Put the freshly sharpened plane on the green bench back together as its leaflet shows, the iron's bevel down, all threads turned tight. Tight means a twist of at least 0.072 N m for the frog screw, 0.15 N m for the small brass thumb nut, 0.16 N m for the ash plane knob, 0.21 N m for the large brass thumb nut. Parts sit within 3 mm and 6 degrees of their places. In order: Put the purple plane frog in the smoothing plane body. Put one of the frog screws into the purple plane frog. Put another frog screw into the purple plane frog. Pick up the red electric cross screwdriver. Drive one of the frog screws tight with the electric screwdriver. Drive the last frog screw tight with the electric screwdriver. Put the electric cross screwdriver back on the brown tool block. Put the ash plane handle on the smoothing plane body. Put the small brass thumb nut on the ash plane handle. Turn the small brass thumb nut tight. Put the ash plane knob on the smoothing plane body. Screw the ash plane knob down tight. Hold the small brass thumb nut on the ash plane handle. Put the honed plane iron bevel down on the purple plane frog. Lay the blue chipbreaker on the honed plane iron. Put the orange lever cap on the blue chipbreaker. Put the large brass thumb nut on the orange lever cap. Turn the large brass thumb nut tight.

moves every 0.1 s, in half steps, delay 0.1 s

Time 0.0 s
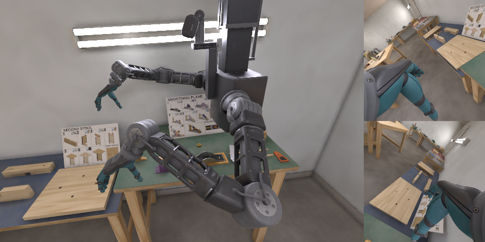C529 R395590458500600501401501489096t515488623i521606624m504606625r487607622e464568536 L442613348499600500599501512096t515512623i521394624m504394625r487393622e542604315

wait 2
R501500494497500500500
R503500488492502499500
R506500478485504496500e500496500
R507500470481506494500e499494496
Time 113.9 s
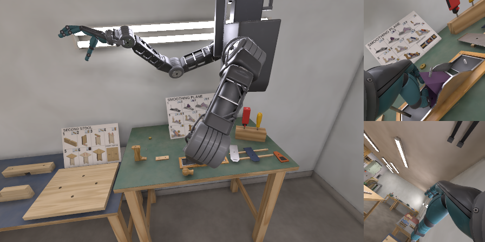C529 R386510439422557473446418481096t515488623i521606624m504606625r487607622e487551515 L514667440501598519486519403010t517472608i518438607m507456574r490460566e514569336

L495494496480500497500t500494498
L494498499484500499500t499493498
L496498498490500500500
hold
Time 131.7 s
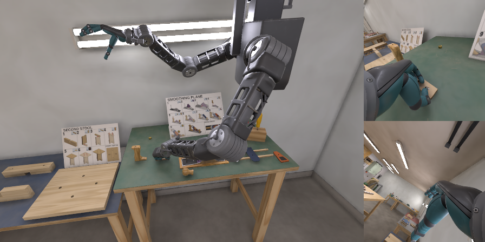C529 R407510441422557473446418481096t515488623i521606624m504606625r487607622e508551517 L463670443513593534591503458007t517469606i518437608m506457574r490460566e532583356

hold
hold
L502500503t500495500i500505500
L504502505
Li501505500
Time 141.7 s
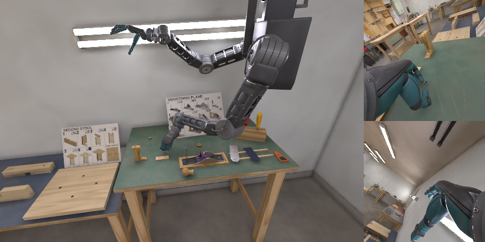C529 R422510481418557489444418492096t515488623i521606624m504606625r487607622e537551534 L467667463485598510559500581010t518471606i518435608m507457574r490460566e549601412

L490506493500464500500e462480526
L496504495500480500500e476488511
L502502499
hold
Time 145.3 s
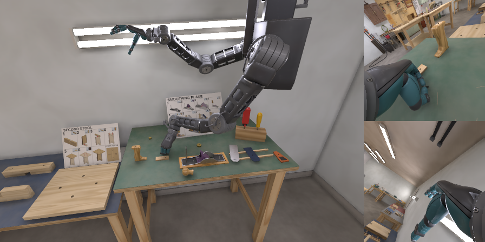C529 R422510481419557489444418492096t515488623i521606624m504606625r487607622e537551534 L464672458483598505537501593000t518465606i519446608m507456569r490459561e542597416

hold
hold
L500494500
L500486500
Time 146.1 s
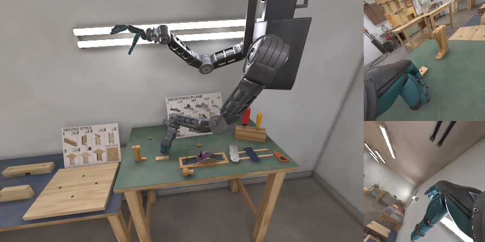C529 R422510481419557489444418492096t515488623i521606624m504606625r487607622e537551534 L464669458483598505537501593000t517465606i519446608m507456568r490459561e543598415

hold
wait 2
L501498494487514490500
L499498488476528481500
L497496482469534476500
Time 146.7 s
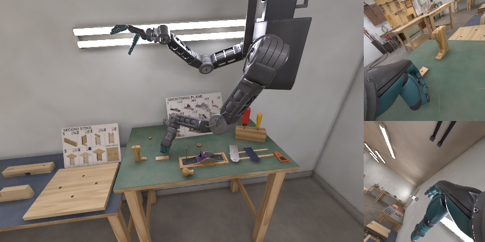C529 R422510481419557489444418492096t515488623i521606624m504606625r487607622e537551534 L464668458485599503540503592000t517465606i519446608m507456568r490459561e542598415

L498498481468534474500
L500498483468534474500
L501498484468534474500
L501498484469534476500
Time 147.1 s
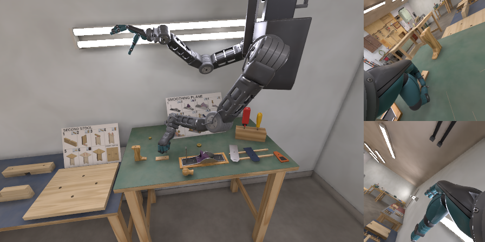C529 R422510481418557489444418492096t515488623i521606624m504606625r487607622e537551534 L464668453501598483562513577000t517465606i519446608m507456568r490459561e538595415

L501500484469534476500
L501500484468534474500
L501500484468534474500
L502500486471534474500
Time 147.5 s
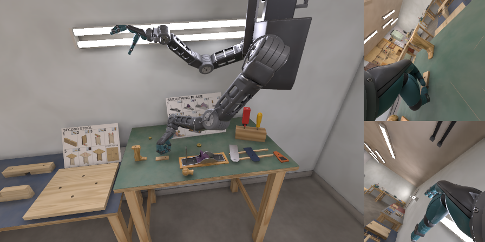C529 R422510481418557489444418492096t515488623i521606624m504606625r487607622e537551534 L465667449510591460581516557000t517465606i519446608m507456568r490459561e535594416

L502500483471534474500
L502502483469534476500
L502502483469534476500
L504502485470532477500
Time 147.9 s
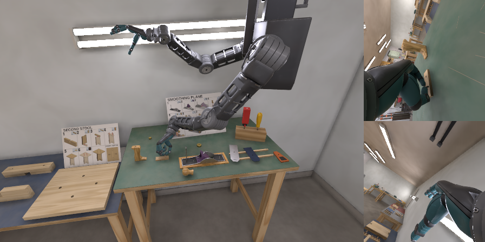C529 R422510481418557489444418492096t515488623i521606624m504606625r487607622e537551534 L465667445513577438594510533000t517465606i519446608m507456568r490459561e533592417

L504500485474528479500
L502500489482520486500
L501500494491510492500
L502500499496504495500
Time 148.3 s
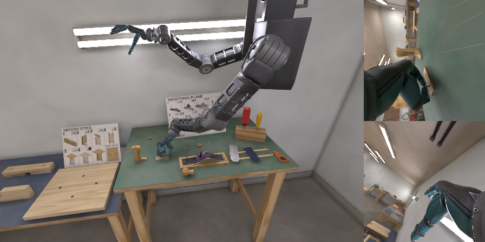C529 R422510481419557489444418492096t515488623i521606624m504606625r487607622e537551534 L465666442509563423599501513000t517465606i519446608m507456568r490459561e533592416

hold
hold
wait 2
L498500501
L497498502
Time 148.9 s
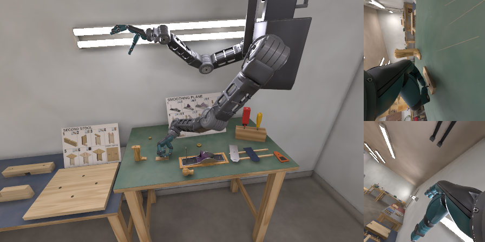C529 R422510481419557489444418492096t515488623i521606624m504606625r487607622e537551534 L466666442509562422599499511000t517465606i519446608m507456568r490459561e533592415

L495498504
L495500504
L497504502
hold
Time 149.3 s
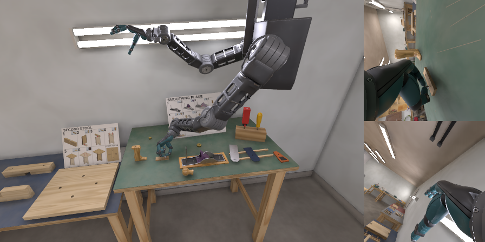C529 R422510481418557489444418492096t515488623i521606624m504606625r487607622e537551534 L465666442509562422599499511000t517465606i519446608m507456568r490459561e532592416

hold
hold
hold
L500502500
L500504500500500503500
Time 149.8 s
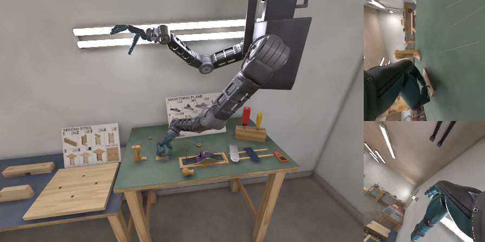C529 R422510481419557489444418492096t515488623i521606624m504606625r487607622e537551534 L465666442509562422599499511000t517465606i519446608m507456568r490459561e532592417

hold
L501504502
L501506502
hold
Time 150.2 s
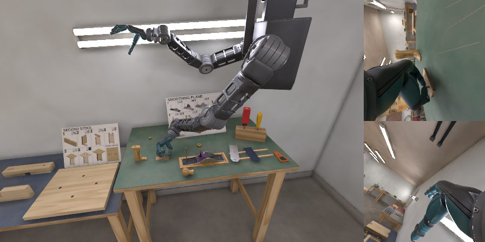C529 R422510481418557489444418492096t515488623i521606624m504606625r487607622e537551534 L465667442508562422599501511000t517465606i519446608m507456568r490459561e532592418

L503506500
hold
L502504499
hold
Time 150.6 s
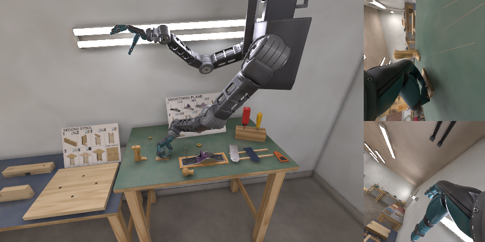C529 R422510481419557489444418492096t515488623i521606624m504606625r487607622e537551534 L465668443509562422599500511000t517465606i519447608m507457568r490459561e533592419

Lt500498500i500501500
hold
Li500501500
Lt500498500
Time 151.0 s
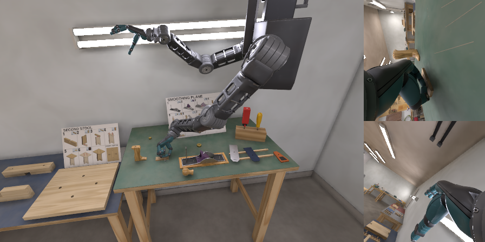C529 R422510481418557489444418492096t515488623i521606624m504606625r487607622e537551534 L465668442509562422599501511000t517462606i519449607m507457568r490459561e533592419

Li500502500
L500496500t500499500i500500499
L500490500t500503500i499495500m500500502r500501502
L500484497510500500500t500507500i498489500m500501504r500501505e496506461
L505484494524502502500t500508502i498488501r500501505
L506486485538502504500t500506501m499500502
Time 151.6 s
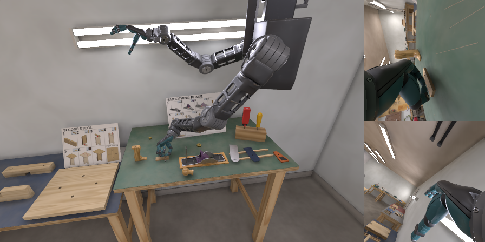C529 R422510481419557489444418492096t515488623i521606624m504606625r487607622e537551534 L465666443509564423599500511000t517465606i519444607m507457570r490459563e532592416

L512494483549502505500m499499502
L511498484552500506500i500499500
L511502482552502506500m500499502
L510502483552502506500
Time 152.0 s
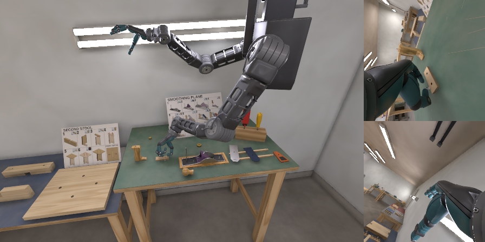C529 R422510481419557489444418492096t515488623i521606624m504606625r487607622e537551534 L467666441505584446599500510009t517470607i517436608m506457573r490460566e537596395

L511502482552502506500
L511502484552500506500
L509502486549500505500e532488423
L506502488538500504500
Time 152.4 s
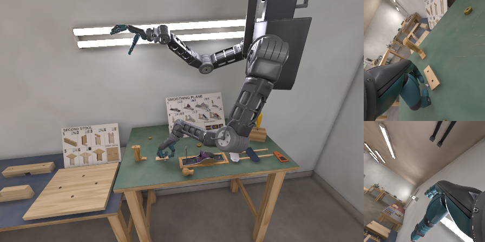C529 R422510481419557489444418492096t515488623i521606624m504606625r487607622e537551534 L468667438501598480600501509010t517470607i518435608m506456574r490460566e545596377

L504502492522502503500
L503502498511500502500
hold
hold
